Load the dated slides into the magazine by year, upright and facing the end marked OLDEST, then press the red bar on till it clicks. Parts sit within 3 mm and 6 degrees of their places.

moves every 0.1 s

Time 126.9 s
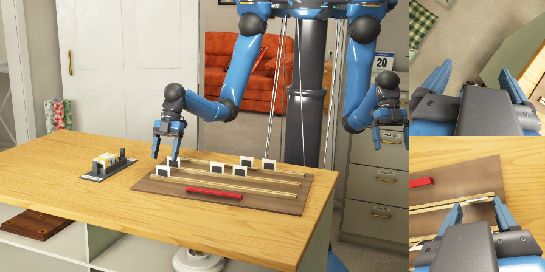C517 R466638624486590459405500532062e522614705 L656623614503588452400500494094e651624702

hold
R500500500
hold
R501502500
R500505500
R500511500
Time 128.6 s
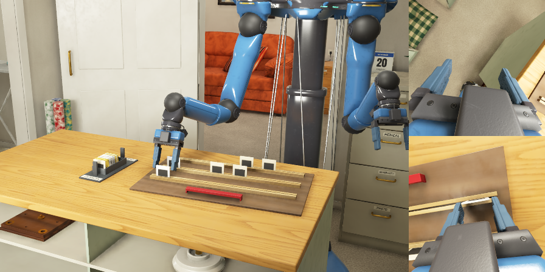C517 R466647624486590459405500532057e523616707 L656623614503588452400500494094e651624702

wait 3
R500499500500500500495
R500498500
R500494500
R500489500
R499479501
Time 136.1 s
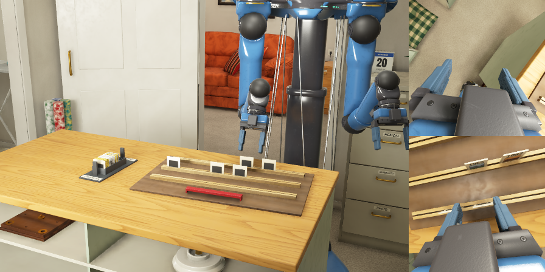C517 R542637645485590459406499533062e548624738 L656623614503588452400500494094e651624702

R543502494
R531502496
R518502498
R508501499
hold
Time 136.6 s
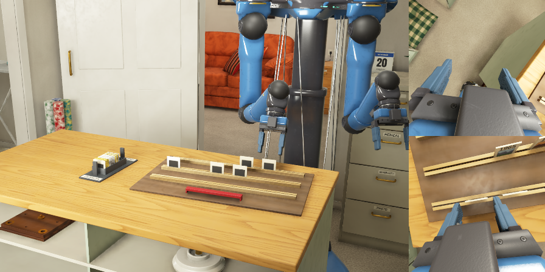C517 R559638643486590459405500532062e549624735 L656623614503588452400500494094e651624702

hold
R500504499
R501509499
R501514500
R500518500
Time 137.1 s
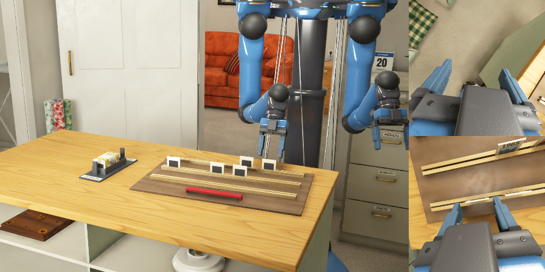C517 R559641643486590459405500532062e548624736 L656623614503588452400500494094e651624702

R500515500
R500510501
hold
R500501500
hold
hold
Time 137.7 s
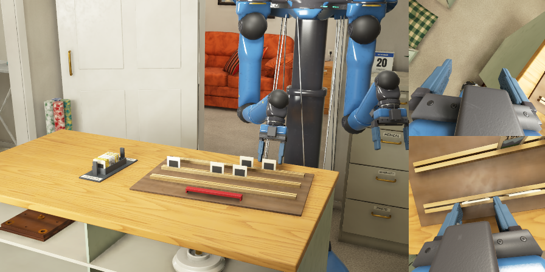C517 R559647643486590459405500532062e548624738 L656623614503588452400500494094e651624702

R500500500500500500483
hold
hold
R500499500
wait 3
R500499500500500500495
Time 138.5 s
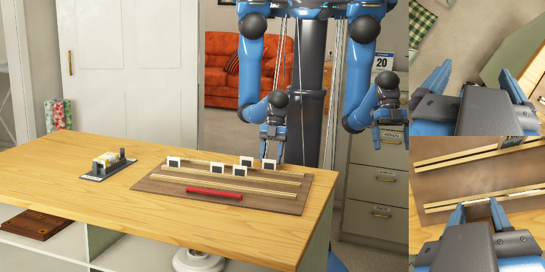C517 R559647643486590459405500532049e548624738 L656623614503588452400500494094e651624702

R500497500
R500491500
R499484500
R497474500
R493466501
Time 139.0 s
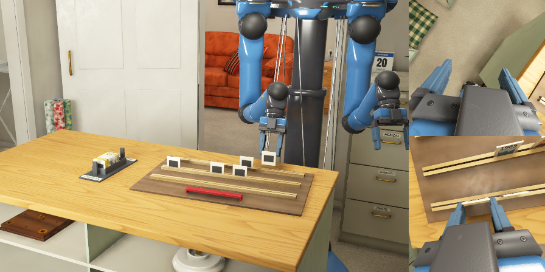C517 R559640643486590459405500532049e548624735 L656623614503588452400500494094e651624702

R478472503
R463483505
R453492506
R448498506500501500500
R447500506499501499500
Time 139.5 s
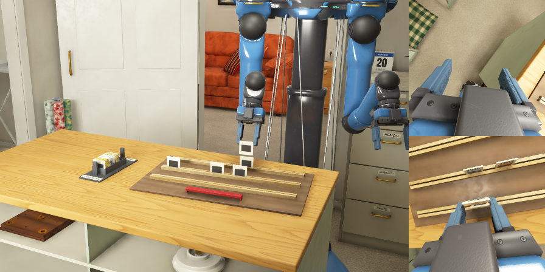C517 R536631645487590459405502532049e548624734 L656623614503588452400500494094e651624702

R447500507499501499500
R447500506500502500500
R447500506500502499500
R447500506499502499500
R447500506499502499500
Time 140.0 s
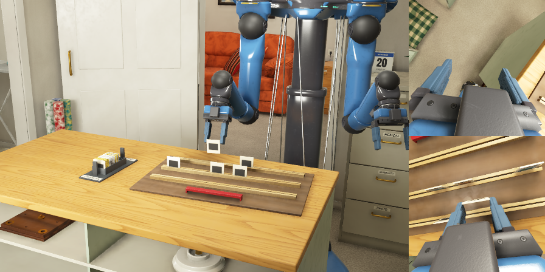C517 R506631648489590458406505535049e545624731 L656623614503588452400500494094e651624702

R447500506499502499500
R447500506499502498500
R447500506499502498500
R447500506500502499500
R447500506500502499500
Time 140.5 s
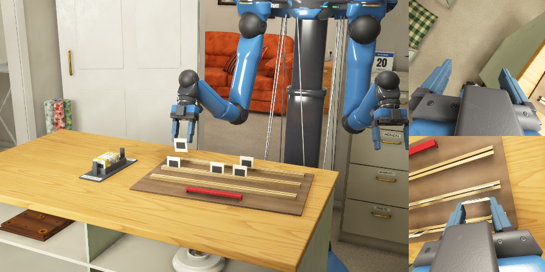C517 R477631652491590457408509537049e534622723 L656623614503588452400500494094e651624702

R447500506499502499500
R448500506499502499500
R448499506499502499500
R447499506499502499500
R447499506
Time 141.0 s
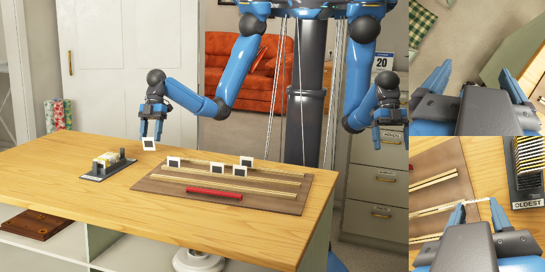C517 R448631655493589455409513540049e516616717 L656623614503588452400500494094e651624702

R448500507500501499500
R448500506
R452500505
R458500505
R472503504
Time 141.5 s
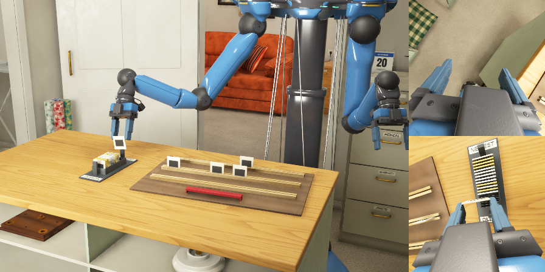C517 R422631658494589455410514540049e497605714 L656623614503588452400500494094e651624702

R485505502
R494503500
hold
hold
hold
hold
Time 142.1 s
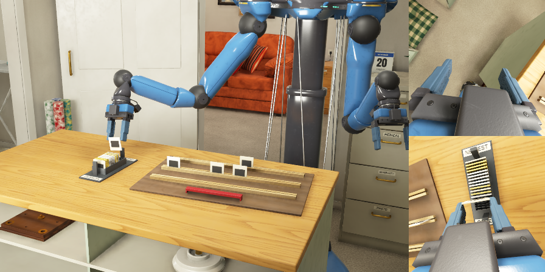C517 R419633658493589455410513541049e494603714 L656623614503588452400500494094e651624702

R499506500
R497512501
R497515502
R496515502
R496515502
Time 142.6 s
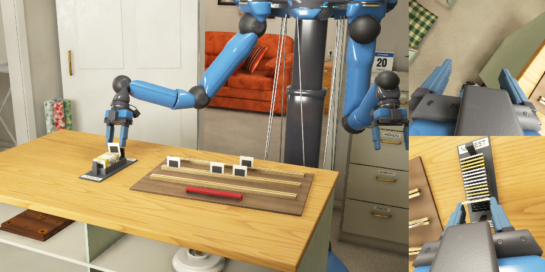C517 R418639658493589455410513540049e494603715 L656623614503588452400500494094e651624702

R497513502500501501500
R500512500502500506500
R503512499504500510500
R503511499504501509500
R502509499502500505500
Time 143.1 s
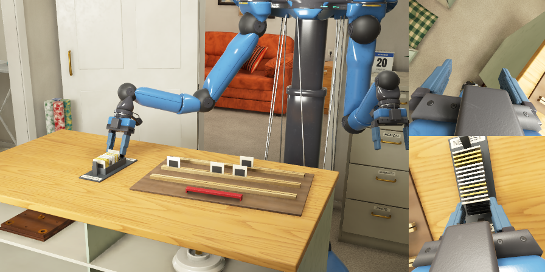C517 R418646658483590459409502542049e500607715 L656623614503588452400500494094e651624702

R501506500
R500502500
hold
hold
R500500500500500500513
hold
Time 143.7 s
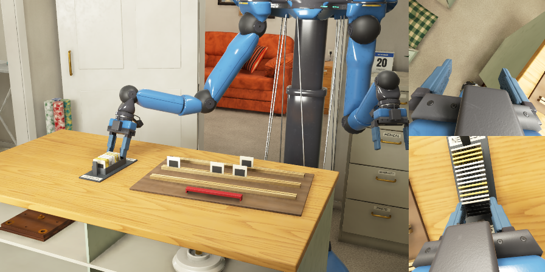C517 R418647658482590460409500541049e501608715 L656623614503588452400500494094e651624702

hold
hold
hold
hold
R501498500
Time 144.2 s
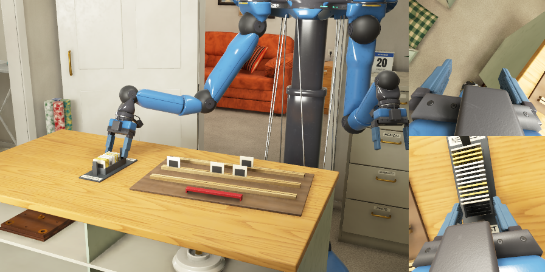C517 R418647658482590460409500541062e501608715 L656623614503588452400500494094e651624702

R501493500
R501488500
R502479499
R507474498
R520481495
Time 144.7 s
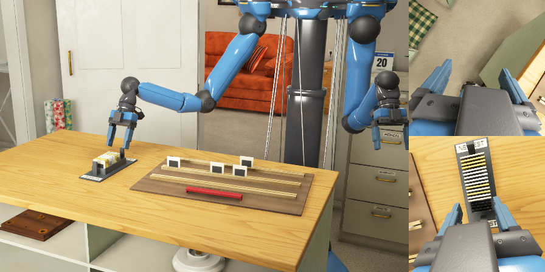C517 R421638658482590460409500541062e500607715 L656623614503588452400500494094e651624702

R535492492501499500500
R545499490501497500500
R549500489500496499500
R551500489500496499500
R551500488500496500500
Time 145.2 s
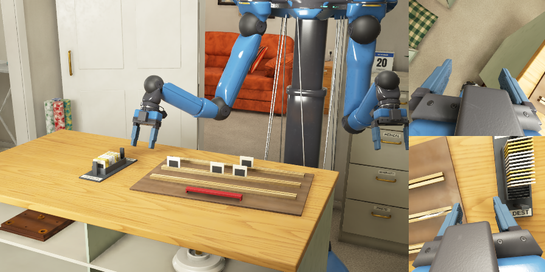C517 R444637653484590460407500537062e515615716 L656623614503588452400500494094e651624702

R551501488500496500500
R550501489500496499500
R545502490
R539503491
R528503493
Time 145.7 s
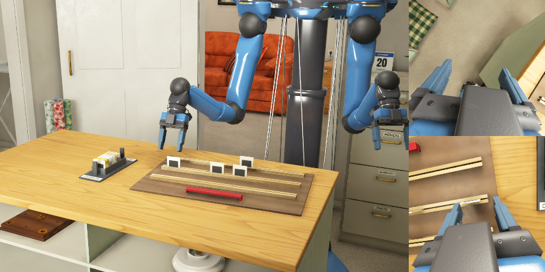C517 R471638647486590459405500532062e530621720 L656623614503588452400500494094e651624702

R517502496
R508501499
hold
hold
R499504500
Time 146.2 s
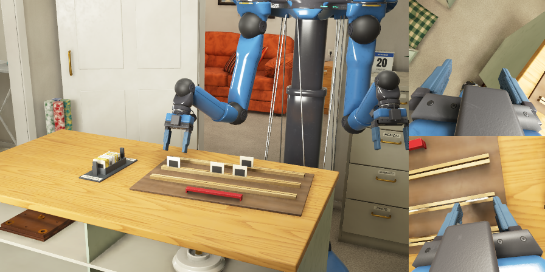C517 R474638646486590459405500532062e532621721 L656623614503588452400500494094e651624702

R500509499
R500514500
R500518500
R500515500
R500510500
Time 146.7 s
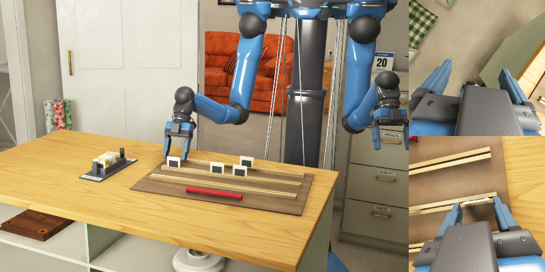C517 R474646646486590459405500532062e534622723 L656623614503588452400500494094e651624702

R500504500
hold
hold
R500500500500500500483
hold
hold
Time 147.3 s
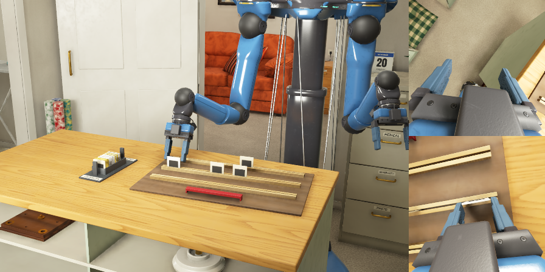C517 R474647646486590459405500532049e535622723 L656623614503588452400500494094e651624702

hold
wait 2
R500499500500500500495
R500498500
R500494500
R500489501
